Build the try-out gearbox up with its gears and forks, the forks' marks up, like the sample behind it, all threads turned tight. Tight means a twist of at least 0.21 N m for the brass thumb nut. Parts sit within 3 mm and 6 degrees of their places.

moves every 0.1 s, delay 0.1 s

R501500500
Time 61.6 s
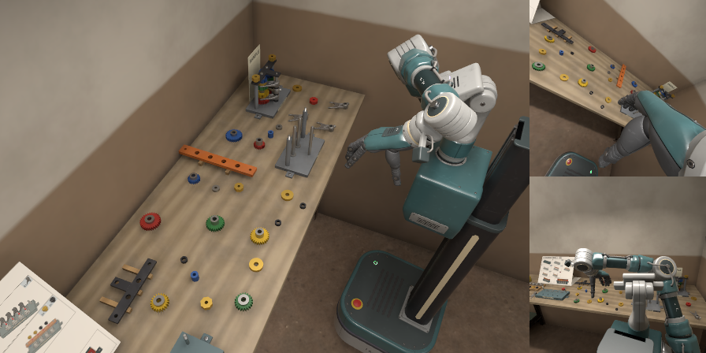C548 R561665402501600500414501551096t515488623i521606624m504606625r487607622l472604602e592633469

R501499500
R501495499e500495500
R501490499e500490500
R502486499e500486500
R501483500e500483500
R501478500e500480500
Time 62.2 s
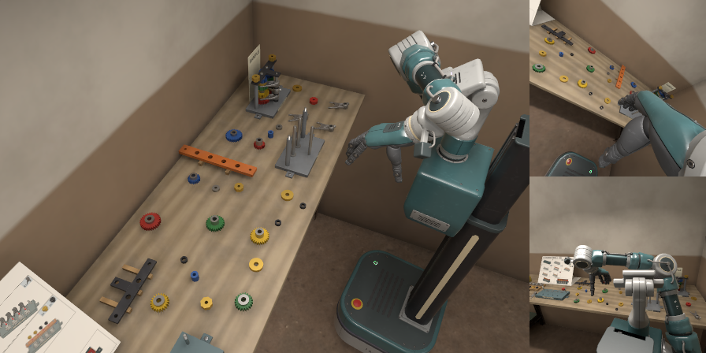C548 R561662402501600500414501551096t515488623i521606624m504606625r487607622l472604602e592630469

R501474500e501478499
R502475499e501478499
R502477499e501478499
R501479499e500478500
R501479500e500478500
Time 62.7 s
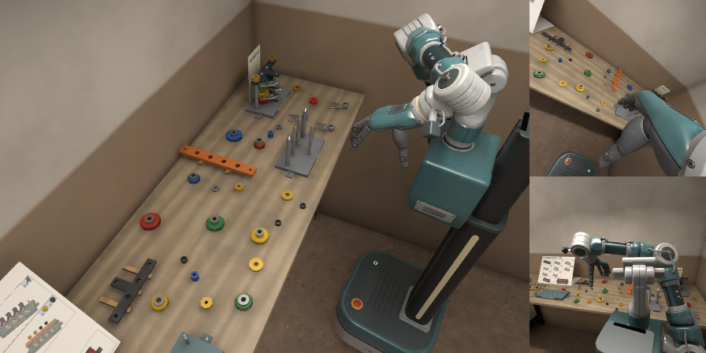C548 R561649402501600500414501551096t515488623i521606624m504606625r487607622l472604602e592619469

R501479500e500479500
R501479500e500480500
R501480499e500480500
R501479499e500479500
R502479499e500479500
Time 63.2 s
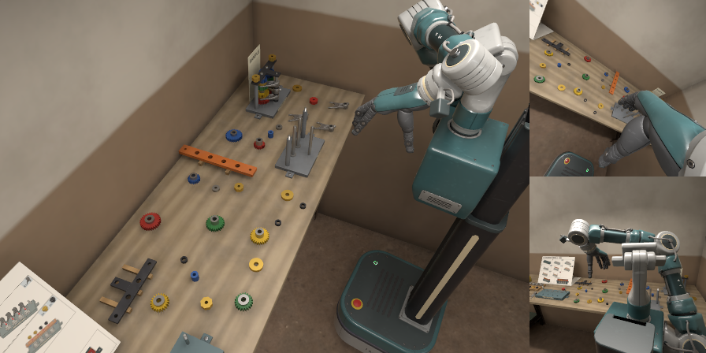C548 R561638402501600500414501551096t515488623i521606624m504606625r487607622l472604602e592607469

R502480500e500479500
R501479500e500479500
R501479500e500479500
R501480499e500479500
R502479499e500479500
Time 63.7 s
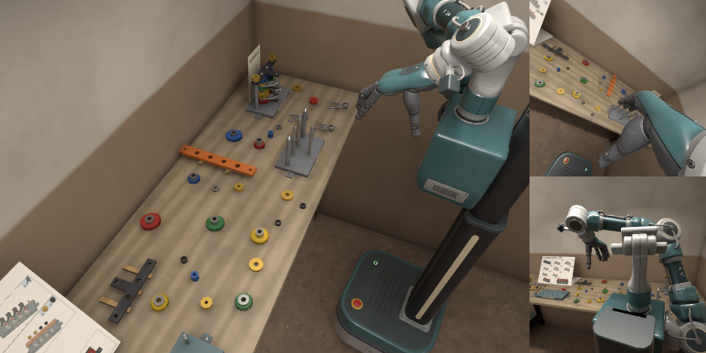C548 R561627402501600500414501551096t515488623i521606624m504606625r487607622l472604602e593596469

R501478499e500479500
R501479500e500479500
R501480500e500479500
R502479500e500479500
R502479499e499479500
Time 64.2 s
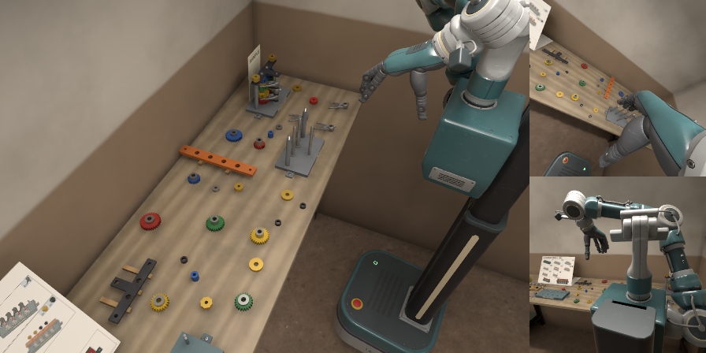C548 R561616402501600500414501551096t515488623i521606624m504606625r487607622l472604602e593585469

R501478499e500478500
R501478499e500478500
R501478500e500478500
R502478500e500479500
R502480499e500480500
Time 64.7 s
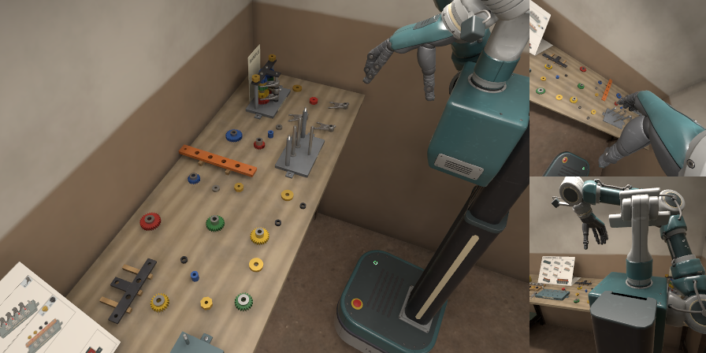C548 R561605402501600500414501551096t515488623i521606624m504606625r487607622l472604602e592574469

R501484499e499481501
R501488499e498483501
R501493500e498489501
hold
hold
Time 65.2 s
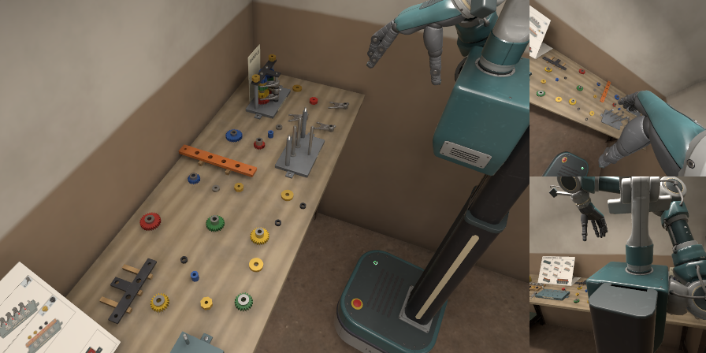C548 R561597402501600500414501551096t515488623i521606624m504606625r487607622l472604602e592565469

hold
hold
hold
R502499499m500497500
Ri498500500m500480498r500487501l500497502
Ri496500500m501453483r500460494l502476507
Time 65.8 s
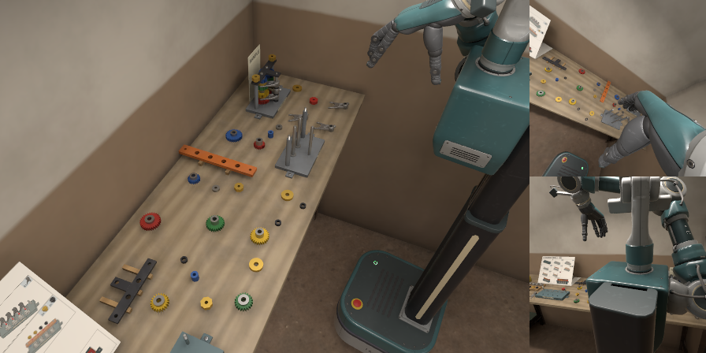C548 R561597402501600500414501551096t515488623i521606624m504604625r487606622l472604602e592565469

Ri495500500m502445459r502440468l506444494
Rm502462455r503451451l507440465
Ri498500500m501486469r503477455l504464454
Rl501492468
Rm500500496r500500492l500501486
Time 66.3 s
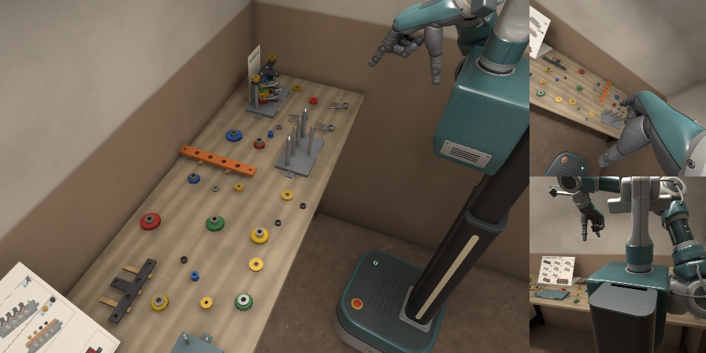C548 R561597402501600500414501551071t515488623i516605624m506544577r490540571l478537568e592565469

Rr500500497
Rl501500497 B500502500
B501507501
B501514502
B502521503
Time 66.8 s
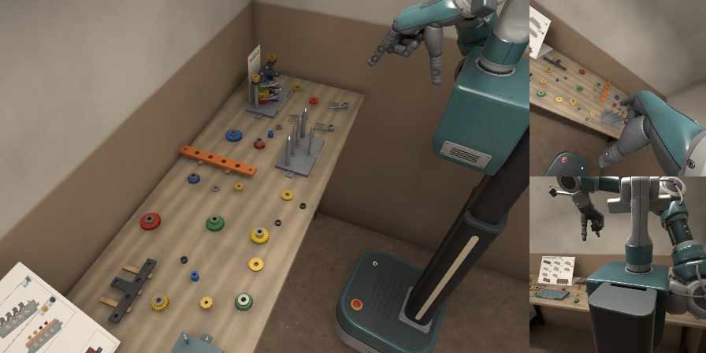C548 R560597401501600500414501551072t515488623i515606624m506544575r490540566l479539560e591565468

B502528504
B503534505
R500500498 B503540506
B503544507
B503549507
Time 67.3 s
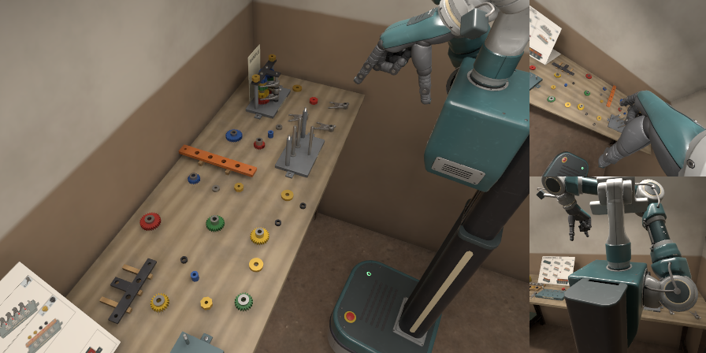C548 R551597385501600500413501550072t515488623i515606624m506544575r490540566l479539560e582565455

B504553508
B505557508
B505559509
B504561509
B504563509
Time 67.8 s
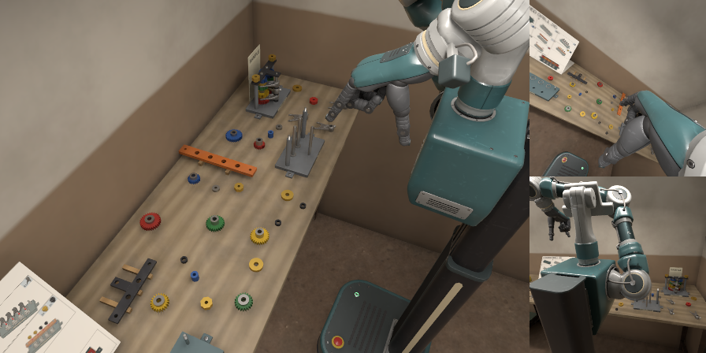C548 R535597359501600500412501547072t515488623i515606624m506544575r490540566l479539560e565565431

B504564509
B505564509
B505563510
B505562509
B504559509
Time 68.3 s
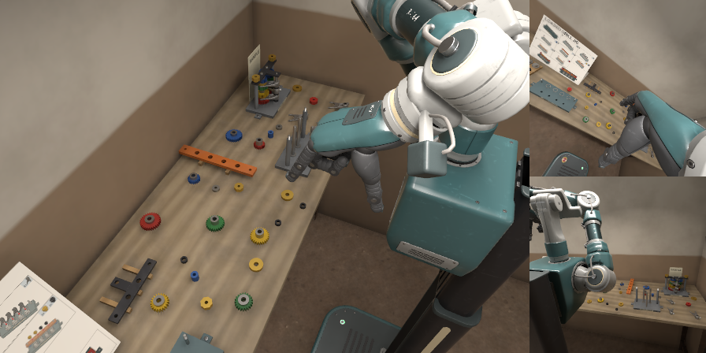C548 R519597327501600500410501544072t515488623i515606624m506544575r490540566l479539560e546565400

B504556508
B504553508
B504549507
B504544507
B503539506
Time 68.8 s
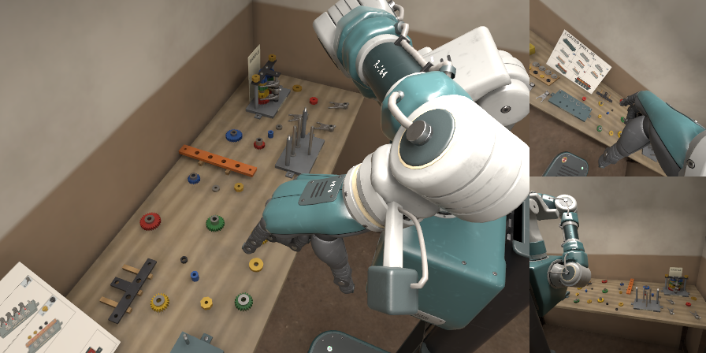C548 R506597300501600500409501541072t515488623i515606624m506544575r490540566l479539560e531565374

B503534505
B502528504
B502521503
B501514502
B500507501
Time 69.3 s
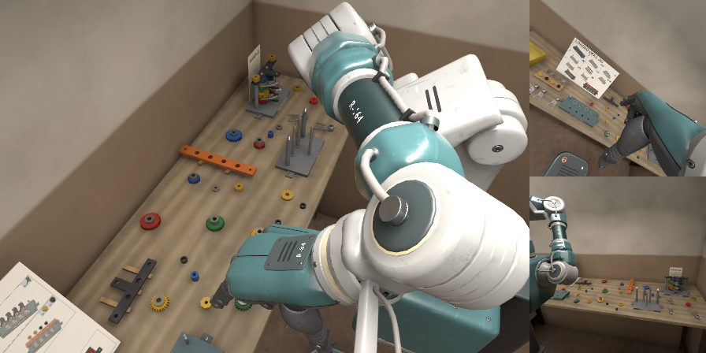C548 R499597286501600500408501540072t515488623i515606624m506544575r490540566l479539560e522565358

hold
hold
hold
hold
hold
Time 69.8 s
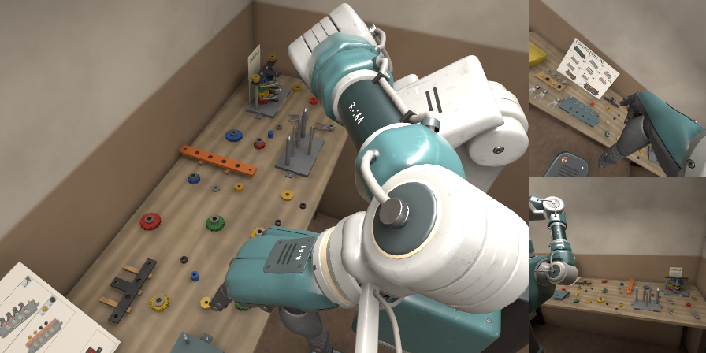C548 R499597286501600500408501540072t515488623i515606624m506544575r490540566l479539560e521565357

hold
R501500500
R499499502499498499500
R496498503498497498500
R493497505497495497500
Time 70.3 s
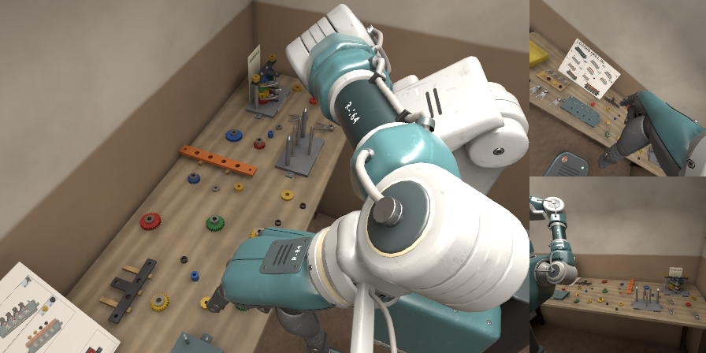C548 R498597286502600499408502538072t515488623i515606624m506544575r490540566l479539560e521565357

R490496507496493496500
R487496510494492496500
R484496513493491495500e481516524
R480497516492490495500e478521527
R476499518492489495500e478525530
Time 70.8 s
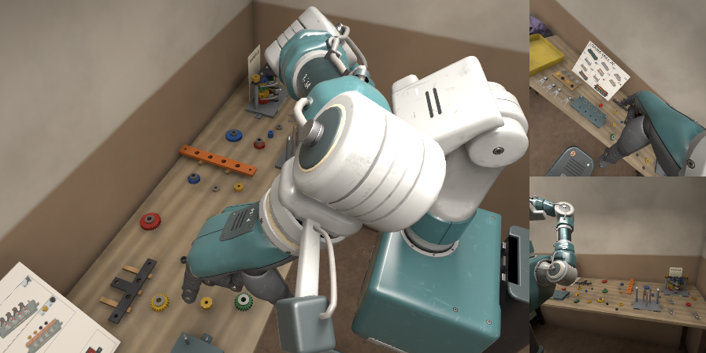C548 R491595290511599490404513525072t515488623i515606624m506544575r490540566l479539560e514570366

R473501521491488496500e479528532
R471503524490487497500e479533535
R467506528489487497500e480538537
R464510532488488498500e481543538
R462515535488489499500e484548538
